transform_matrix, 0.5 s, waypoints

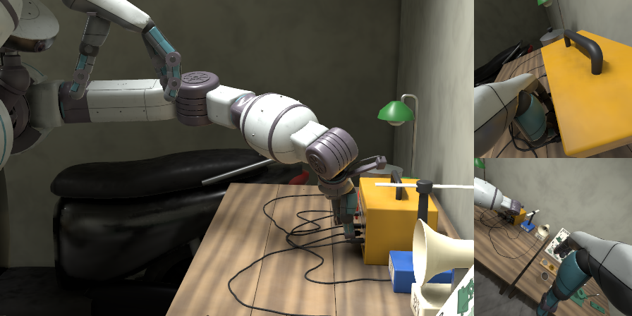R 494 -486 428, 0 0 -100, 100 0 0, 119, tips 21 -14 152, 30 130 154, 6 130 155. L 929 -40 34, 17 -4 -98, -4 -100 4, 0, tips 23 -44 133, 27 -70 135, 9 -53 81. Base. Camera 659 -1546 558, 1 98 -22, 100 -1 0
right matrix: 0.000 1.000 0.000 0.494 1.000 0.000 0.000 -0.486 0.000 0.000 -1.000 0.428; gripper: 0.119; thumb: 0.021 -0.014 0.152; index: 0.030 0.130 0.154; middle: 0.006 0.130 0.155
left matrix: 0.985 -0.035 0.170 0.929 -0.028 -0.999 -0.045 -0.040 0.171 0.040 -0.984 0.034; gripper: 0.000; thumb: 0.023 -0.044 0.133; index: 0.027 -0.070 0.135; middle: 0.009 -0.053 0.081
base: 0.000 0.000 0.000

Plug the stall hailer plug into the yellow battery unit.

left matrix: 0.984 0.045 0.174 0.939 0.051 -0.998 -0.032 -0.043 0.172 0.041 -0.984 0.036; thumb: 0.027 -0.061 0.124; index: 0.031 -0.054 0.125; middle: 0.009 -0.056 0.079
